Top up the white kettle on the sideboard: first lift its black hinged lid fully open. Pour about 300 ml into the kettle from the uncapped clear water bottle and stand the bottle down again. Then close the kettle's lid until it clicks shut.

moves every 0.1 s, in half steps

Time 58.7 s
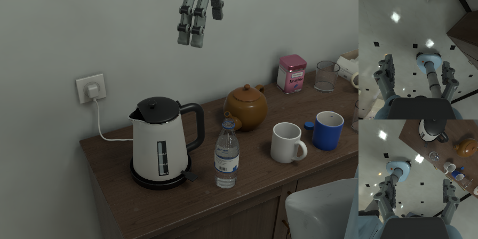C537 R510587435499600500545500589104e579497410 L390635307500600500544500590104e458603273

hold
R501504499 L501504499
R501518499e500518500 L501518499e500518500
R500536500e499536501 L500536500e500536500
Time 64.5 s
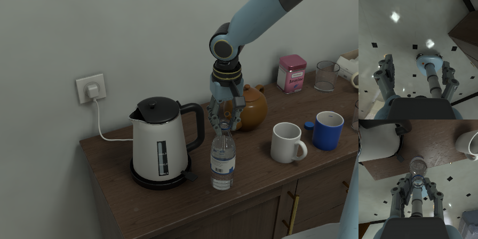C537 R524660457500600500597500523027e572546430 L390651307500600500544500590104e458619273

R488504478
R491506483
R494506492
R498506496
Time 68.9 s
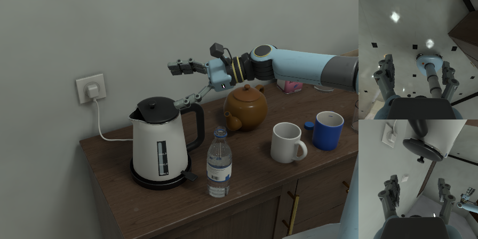C537 R492640472403525503507539408088e608609420 L390651307500600500544500590104e458619273

R468502503473516527500
R476500500480512519500
R484500499486508512500
R493500499
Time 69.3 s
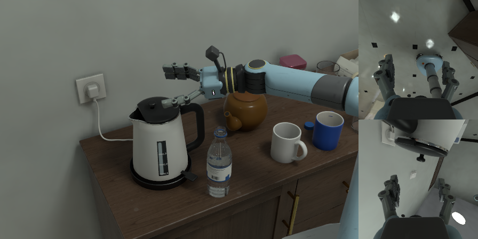C537 R487641473401514508496526403088e603619416 L390651307500600500544500590104e458619273

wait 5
R501498499
hold
hold
hold
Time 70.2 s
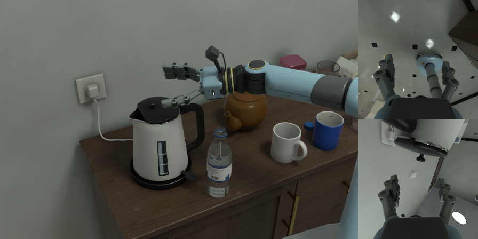C537 R487641473401514508496526403088e603619416 L391651307500600500544500590104e458619273

R490508502500500503460
R480518504500500508460
R468534503500500511460
R463542504500500511460
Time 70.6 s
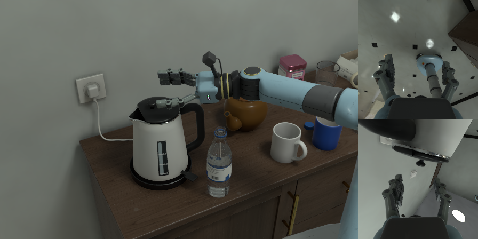C537 R484645473401509508495526404065e597626413 L391651307500600500544500590104e458619273

R469542501502500510471
R483534501502500507500
R494524500
R500514500
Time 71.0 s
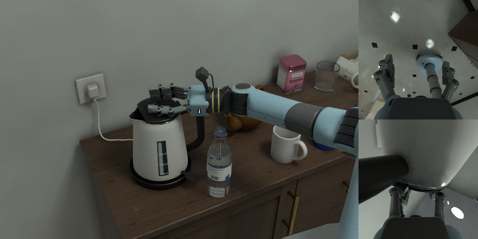C537 R479652474400504508494526404036e587632410 L390651307500600500544500590104e458619273

R501508499499500501500
hold
hold
R500498500
hold
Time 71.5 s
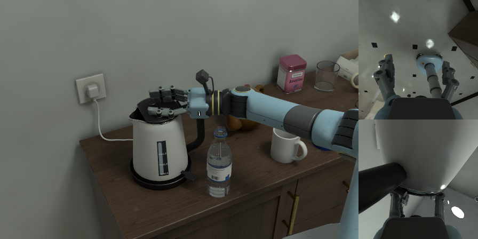C537 R479653474400503508493526404036e586632410 L391651307500600500544500590104e458619273

R500502500
R497506500
hold
hold
hold
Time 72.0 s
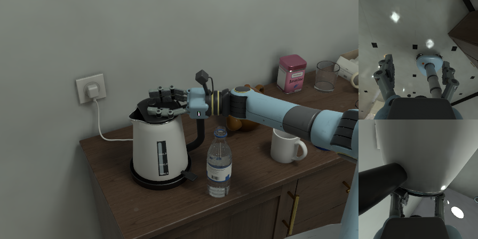C537 R479653474400503508493526404036e585633410 L391651307500600500545500590104e458619273

R499504499499500499464
R499500499500500500500
R497500500500500506500
R499502499500500511500
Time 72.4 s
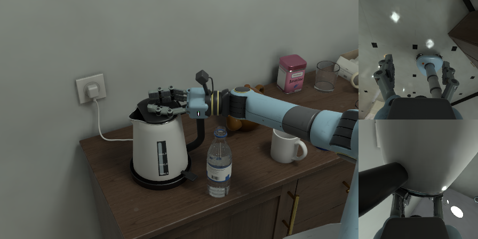C537 R479653474400501508492527404022e585633410 L391651307500600500544500590104e458619273

R499504499498500517500
R499504499498500523500
R499504499497500524500
R499502499495498523500
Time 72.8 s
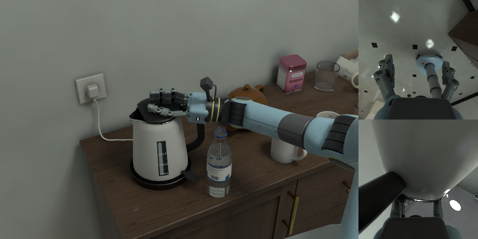C537 R479653474401488509488529405022e581635408 L391651307500600500544500590104e458619273

R499500499494498521500
R499498499495498523500
R499498499
R497498497497498519500
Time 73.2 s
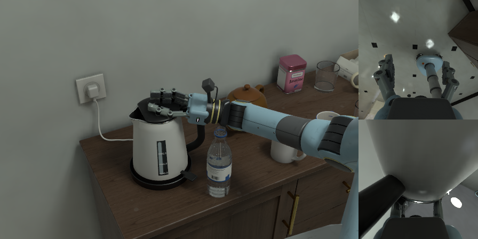C537 R479653474402484509487527405022e579635408 L391651307500600500544500590104e458619273

hold
hold
R497498497498498523500
R497498497500496527500
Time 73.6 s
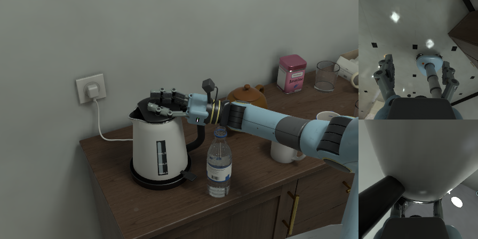C537 R479652474402483510486526405022e579635408 L391651306500600500544500590104e458619273

R498498496500496530500
R498498496500496533500
R497500497503496530500
hold
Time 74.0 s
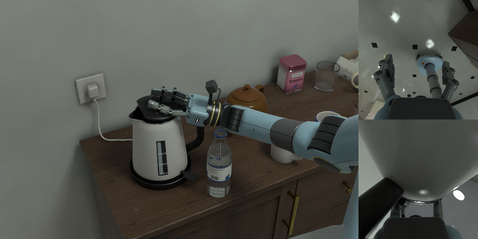C537 R479651474404474508486523404021e574635408 L391650306500600500544500590104e458619273

hold
hold
R497508497506502508507
R500502497506502503500
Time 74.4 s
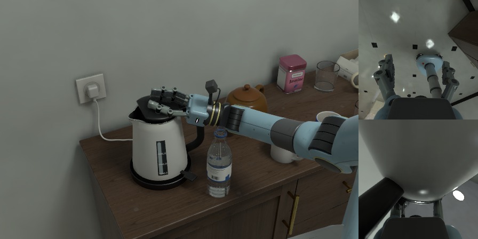C537 R479651474403475508486523404022e574635408 L391651307500600500544500590104e458619273

R506490500503500494500
R511476502498498485500
R521460506491490481500
R529458510485484481500 L501498499
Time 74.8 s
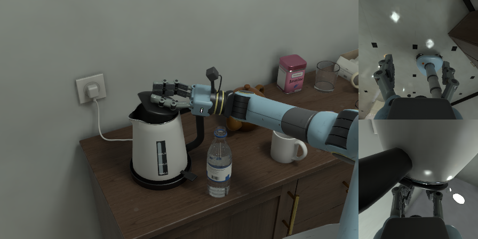C537 R482645475401486505493520402022e583633410 L390651307500600500544500590104e458619273

R537462513484480482500 L501500501
R542468514482480481500
R545476517482480481500
R545482517482480481500 L500498497
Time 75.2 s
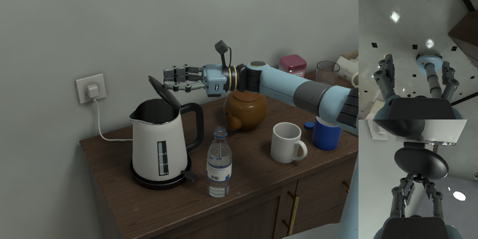C537 R490639478400499492508508401022e589624417 L391651307500600500545500590104e458619273

R547490516482480481500
R546496515485484484500
R536500511491490489500
R523502505
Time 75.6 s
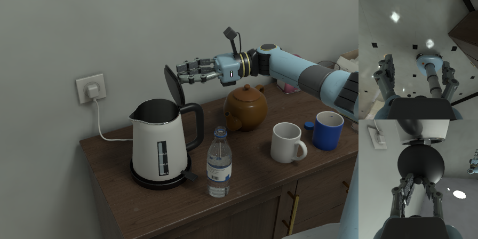C537 R499638482402507483517498402022e588618421 L390651307500600500545500590104e458619273

R511500500 L501500499
R504500498
hold
hold
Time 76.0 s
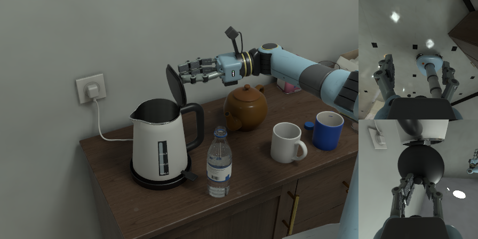C537 R499638482402507482518498402022e588618421 L390651307500600500544500590104e458619273

R501500499500498500540
R501500499500500500540
R501500499500500500540
R501498499500500500540
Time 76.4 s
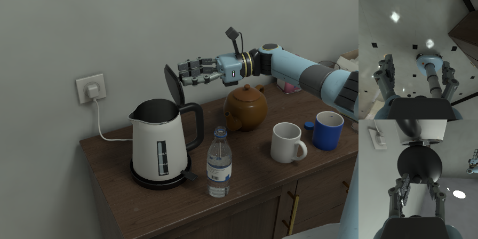C537 R500638482402507482518498402050e588618421 L390651307500600500545500590104e458619273

R501498499500500500540
R499498499500500500540
R500498500500500500534
hold
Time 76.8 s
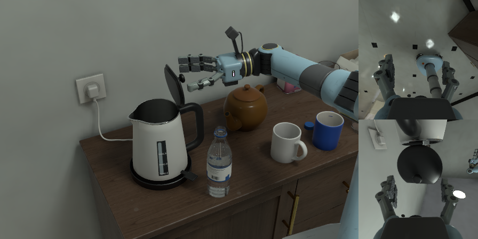C537 R499638482402507482518498402104e588618421 L390651307500600500544500590104e458619273

hold
hold
R506498500
R516498501
R528492496506494497500
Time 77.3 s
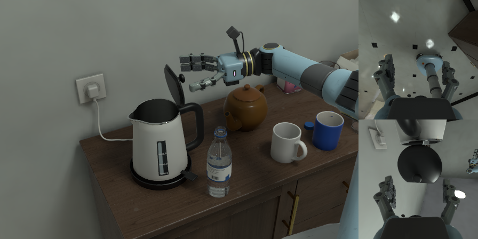C537 R501638482402508482518498402104e589617421 L390651307500600500544500590104e458619273

R536486484511484491500
R534480477516476485500
R526478469520474481500
R517476467522474479500
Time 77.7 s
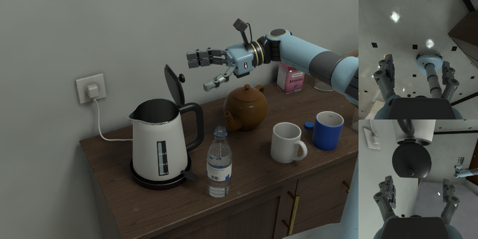C537 R507635478407519470532507405104e594612423 L390651307500600500544500590104e458619273

R516478465522472479500
R513476465522472479500
R510476466522474479500
R510478466523474481500
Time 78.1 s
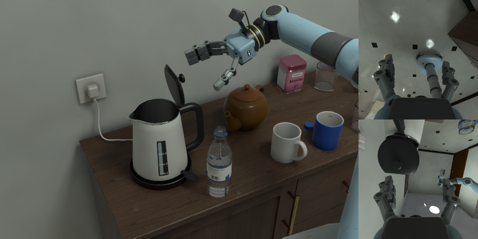C537 R510630471418539458551515415104e596606425 L390651307500600500544500590104e458619273

R510478466523474481500
R507478466523474481500
R506478467525476482500
R506482470526476480500
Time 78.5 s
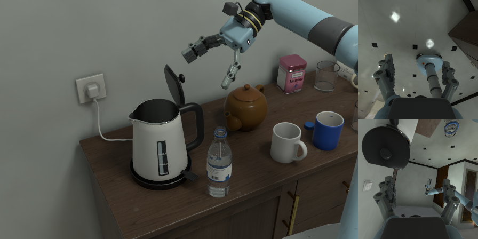C537 R511626464433557453568520429104e597601427 L390651307500600500544500590104e458619273

R507486474528478482500
R506494476529480483500
R508498477530482482500
R509500481532484483500
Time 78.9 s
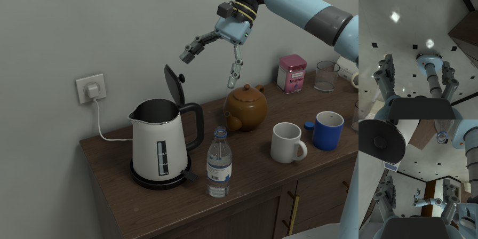C537 R512624459449575458580524445104e597599428 L390651307500600500544500590104e458619273

R508500483532484483500
R506504484532484483500
R508506486532484486500
R509510487532484486500
